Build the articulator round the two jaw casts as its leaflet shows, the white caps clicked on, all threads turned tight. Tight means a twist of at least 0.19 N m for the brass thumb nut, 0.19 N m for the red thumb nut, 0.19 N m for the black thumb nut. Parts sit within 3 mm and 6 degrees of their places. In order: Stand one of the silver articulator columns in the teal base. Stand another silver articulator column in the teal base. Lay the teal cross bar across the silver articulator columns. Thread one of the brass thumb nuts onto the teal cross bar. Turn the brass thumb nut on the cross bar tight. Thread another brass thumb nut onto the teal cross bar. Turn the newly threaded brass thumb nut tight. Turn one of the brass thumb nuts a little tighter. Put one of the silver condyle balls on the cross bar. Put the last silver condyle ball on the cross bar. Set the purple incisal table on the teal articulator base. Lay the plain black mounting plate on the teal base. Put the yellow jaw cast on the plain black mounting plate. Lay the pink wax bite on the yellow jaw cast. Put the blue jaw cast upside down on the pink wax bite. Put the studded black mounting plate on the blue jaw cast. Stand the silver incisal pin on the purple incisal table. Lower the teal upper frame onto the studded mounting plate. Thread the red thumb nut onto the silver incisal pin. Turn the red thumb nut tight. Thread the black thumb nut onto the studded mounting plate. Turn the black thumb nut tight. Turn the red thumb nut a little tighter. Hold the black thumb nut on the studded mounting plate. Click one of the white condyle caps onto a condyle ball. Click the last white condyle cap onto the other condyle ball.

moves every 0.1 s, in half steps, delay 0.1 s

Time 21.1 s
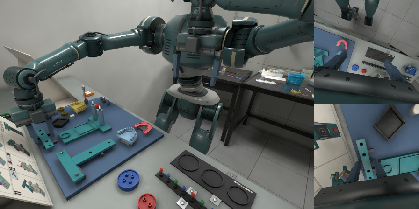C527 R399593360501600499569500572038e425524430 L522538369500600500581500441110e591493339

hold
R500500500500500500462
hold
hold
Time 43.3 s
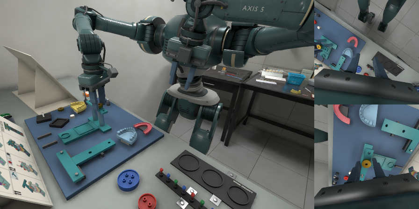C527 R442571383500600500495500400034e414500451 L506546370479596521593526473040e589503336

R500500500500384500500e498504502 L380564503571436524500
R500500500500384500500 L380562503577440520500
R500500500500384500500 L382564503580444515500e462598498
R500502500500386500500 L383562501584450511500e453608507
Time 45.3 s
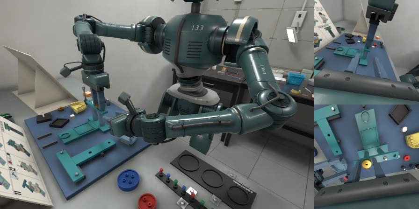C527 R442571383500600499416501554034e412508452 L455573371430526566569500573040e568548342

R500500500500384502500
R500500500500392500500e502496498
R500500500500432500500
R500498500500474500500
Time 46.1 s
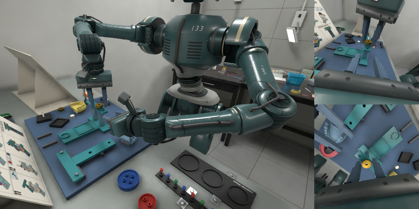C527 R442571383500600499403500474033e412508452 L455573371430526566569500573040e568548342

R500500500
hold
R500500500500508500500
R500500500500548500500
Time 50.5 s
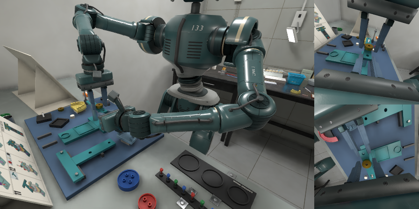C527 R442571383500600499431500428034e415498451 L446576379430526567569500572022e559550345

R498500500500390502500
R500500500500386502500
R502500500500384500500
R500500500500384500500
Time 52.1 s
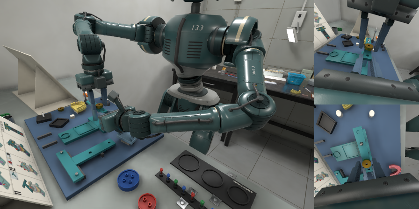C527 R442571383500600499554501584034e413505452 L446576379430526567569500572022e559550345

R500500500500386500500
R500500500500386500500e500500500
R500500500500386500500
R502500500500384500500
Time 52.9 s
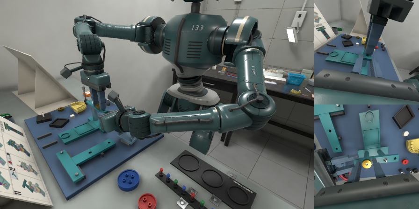C527 R442571383500600499411501545034e412508452 L446576379430526567569500572022e559550345

R500500500500386500500
R500500500500392502500
R500500500500432502500
R500500500500474500500
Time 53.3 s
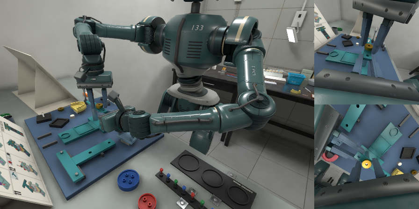C527 R442571383500600499403499477034e412509452 L446576379430526567569500572022e559550345

hold
hold
R500500500500500500466
hold
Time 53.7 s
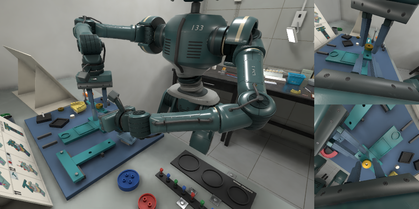C527 R442571383500600499403500475029e412509452 L446576379430526567569500572022e559550345

hold
hold
R500500500500508500500
R500500500500546500500
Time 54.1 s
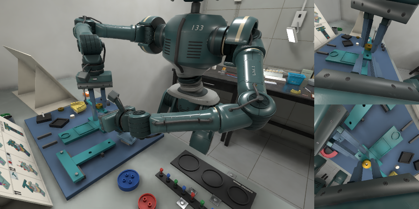C527 R442571383500600499403500477024e412509452 L446576379430526567569500572022e559550345

R500500500500590500500e502492498
R500500500500612500500
R500500500500614500500
R500500500500614500500
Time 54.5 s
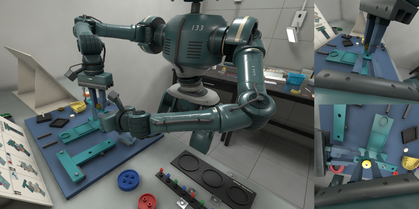C527 R442571383500600499411500546024e412508452 L446576379430526567569500572022e559550345

R500500500500616500500e502494498
R500500500500616500500
R500500500500614500500
R500500500500616500500e500490502
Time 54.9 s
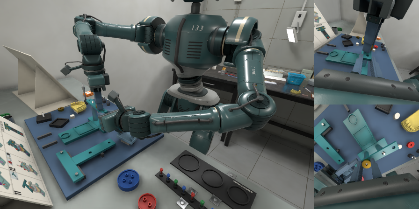C527 R442571383500600499475501597024e412507452 L446576379430526567569500572022e559550345

R500500500500616500500
R500500500500616500500
R500500500500614500500
R500500500500616500500e504490496
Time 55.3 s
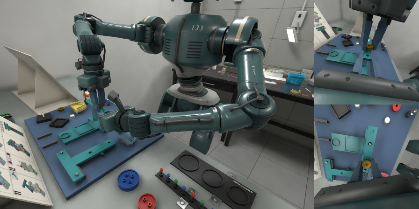C527 R442571383500600499555501583024e413506452 L446576379430526567569500572022e559550345

R500500500500616500500
R500500500500614500500
R500500500500616500500
R500500498500616500500
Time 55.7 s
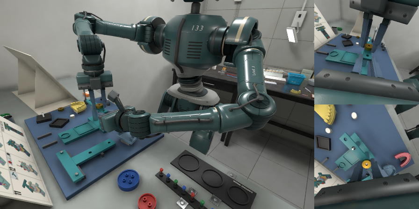C527 R442571383500600499599500515024e413504452 L446576379431527567569500572022e559550345

R500500498500614500500e502488500
R500500498500614500500
R500500500500616500500
R500500500500616500500
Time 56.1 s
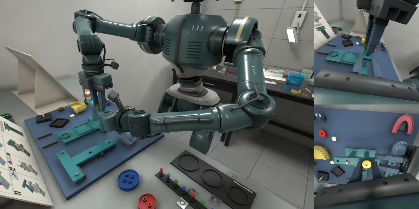C527 R442571383500600499577500437024e413502451 L446576379431527567569500572022e559550345

R500500500500616500500
R500500500500616500500e504486498
R500500500500616500500
R500500500500614500500
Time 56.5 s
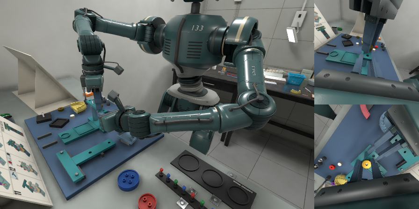C527 R442572383500600499504499400024e414500451 L446576379431526567569500572022e559550345

R500500500500616500500
R500500500500616500500
R500500500500608500500e504488498
R500498500500568500500
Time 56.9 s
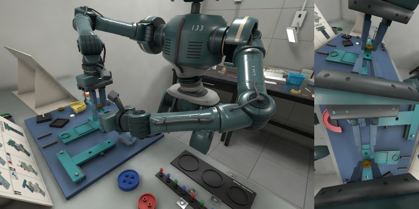C527 R442572383500600499430499428024e414499451 L446576379431526567569500572022e559550345

R500498500500526500500
hold
hold
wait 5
R500496500500500500510
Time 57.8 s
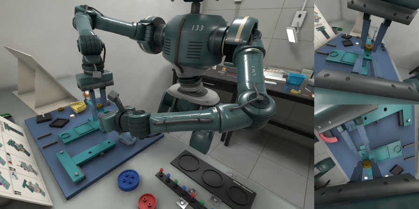C527 R442572383500600499422500437024e415498451 L446576379431526567569500572022e559550345

hold
hold
hold
R500502500500476500500
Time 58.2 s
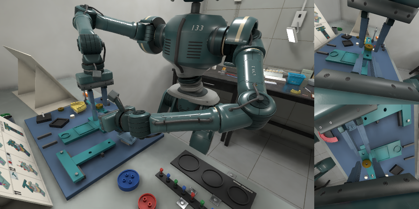C527 R442571383500600499422499437034e415498451 L446576379430526567569500572022e559550345

R500502500500430500500
R500500500500396500500
R500500500500384500500
R500500500500382500500e498504502
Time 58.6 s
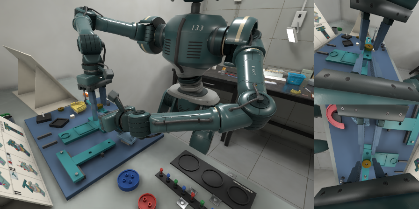C527 R442571383500600499476499403034e414500451 L446576379430526567569500572022e559550345

R500500500500382500500
R500500500500382500500
R500500500500382500500
R500500500500382500500
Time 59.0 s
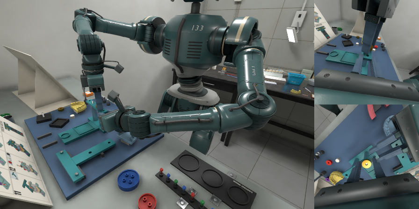C527 R442571383500600499557499418034e413502451 L446576379430526567569500572022e559550345

R500500500500382500500
R500500500500382500500e498504502
R498500500500382500500
R500500500500382500500
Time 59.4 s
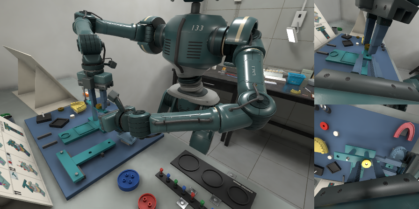C527 R442571383500600500600500490034e413504451 L446576379430526567569500572022e559550345

R500500500500384500500
R500500500498384500500e500502500
R500500500500382500500
R500500500500382500500
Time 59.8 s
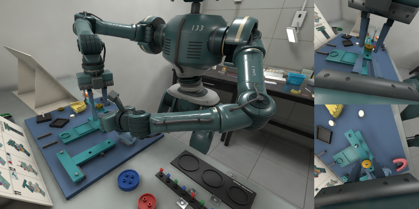C527 R442571383500600499574501568034e413505452 L446576379430526567569500572022e559550345

R502500500500380500500
R500500500500382500500
R500500500500382500500
R500502500500382500500e500500500
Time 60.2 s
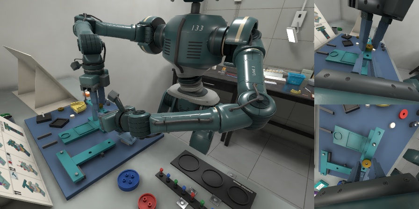C527 R442571383500600499497501600034e412507452 L446576379430526567569500572022e559550345

R500500500500382500500
R500498500500408500500
R500500500502452500500
R500500500
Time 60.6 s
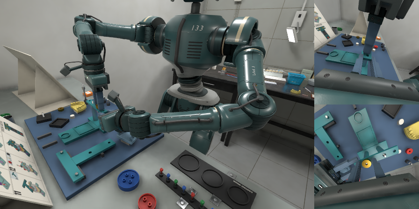C527 R442571383500600499438500579034e412507452 L446576379430526567569500572022e559550345

hold
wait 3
R500502500
hold
hold
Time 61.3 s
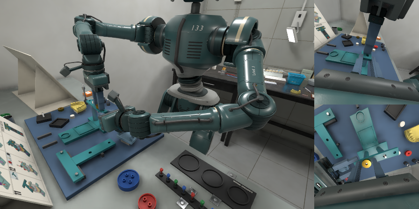C527 R442571383500600500438500578034e412507452 L446576379430526567569500572022e559550345

hold
R500500500500500500466
hold
hold
hold
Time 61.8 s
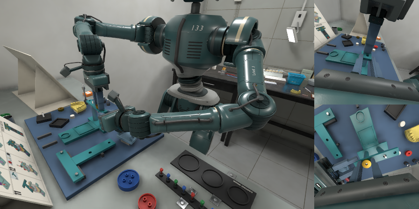C527 R442571383500600500438500578025e412507452 L446576379430526567569500572022e559550345

hold
hold
R500500500500526500500
R500500500500570500500
R500500500500604500500
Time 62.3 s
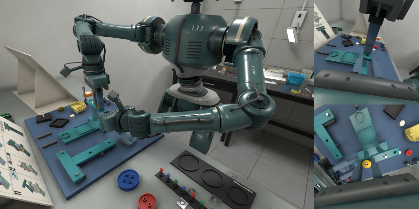C527 R442571383500600500449500586025e412507452 L446576379431526567569500572022e559550345

R500500500500616500500e500490502
R500500500500618500500
R500500500500618500500
R500500500500618500500
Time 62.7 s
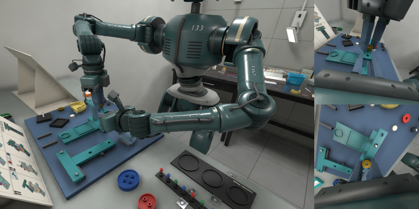C527 R442571383500600499530500596025e413506452 L446576379431526567569500572022e559550345

R500500500500618500500e502490500
R500500500500618500500
R500500500500618500500
R500500500500618500500
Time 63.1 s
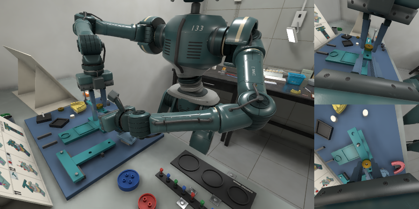C527 R442571383500600499591500541025e413505452 L446576379431526567569500572022e559550345

R500500500500618500500
R500500500500618500500e504488496
R500500500500620500500
R500500500500620500500
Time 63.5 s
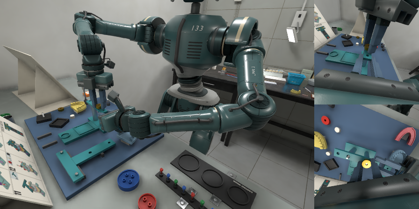C527 R442571383500600499591500458024e413503452 L446576379431526567569500572022e559550345

R500500500500620500500
R500500500500620500500e504488498
R500500500500620500500
R500500500500620500500
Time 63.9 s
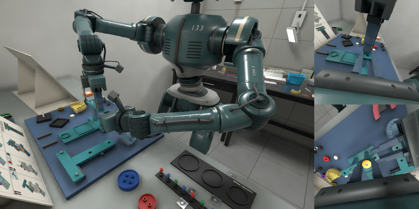C527 R442572383500600499529499404026e414501451 L446576379430526567569500572022e559550345

R500500500500620500500
R500500500500620500500
R500500500500620498500e504486498
R500500500500594498500
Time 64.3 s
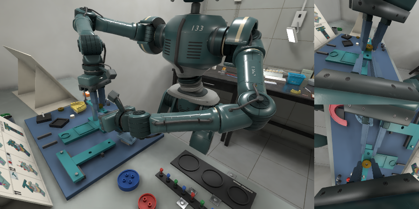C527 R442572383500600499446499416025e414499451 L446576379430526567569500572022e559550345

R500498500500548500500
hold
hold
R500500500500502500500
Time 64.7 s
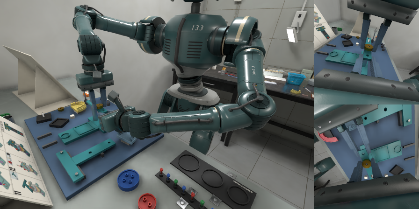C527 R442572383500600499422499437025e414498451 L446576379431526567569500572022e559550345

hold
R500500500500502500516
hold
R500500500500500500500
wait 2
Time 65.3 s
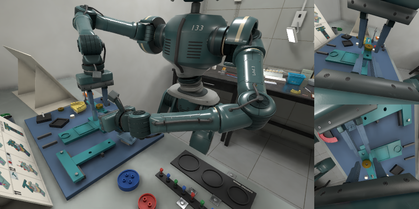C527 R442571383500600499422499437041e414498451 L446576379431526567569500572022e559550345

hold
R498490500
R498474502500498500500
R483466508502478500500
R458472523506442501500
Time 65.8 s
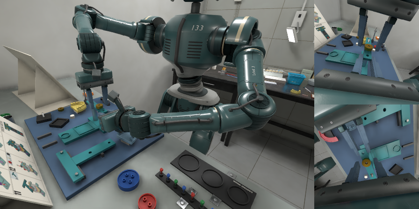C527 R442568383500600499424499435041e414497452 L446576379431526567569500572022e559550345

R435486533508414501500
R424500539510398499500
R420510541512392497500
R420516541513392494500
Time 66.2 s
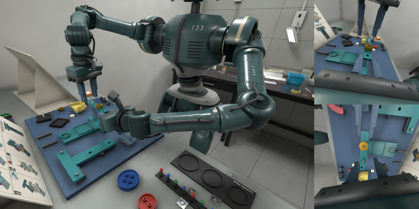C527 R428566390498600505477505403041e411500461 L446576379431526567569500572022e559550345

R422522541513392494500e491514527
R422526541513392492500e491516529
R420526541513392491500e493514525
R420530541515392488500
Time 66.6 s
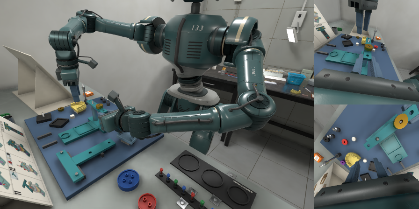C527 R412570399496599512552513415041e409503467 L446576379430526567569500572022e559550345

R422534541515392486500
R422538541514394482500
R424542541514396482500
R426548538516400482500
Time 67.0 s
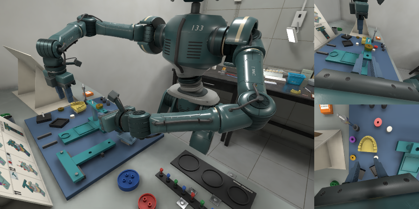C527 R395578408495598519597510477041e408508470 L446576379430526567569500572022e559550345

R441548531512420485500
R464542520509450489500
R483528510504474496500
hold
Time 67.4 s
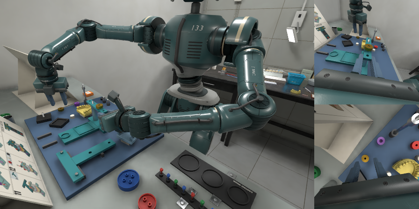C527 R384587413493597524597500526041e408512469 L446576379430526567569500572022e559550345

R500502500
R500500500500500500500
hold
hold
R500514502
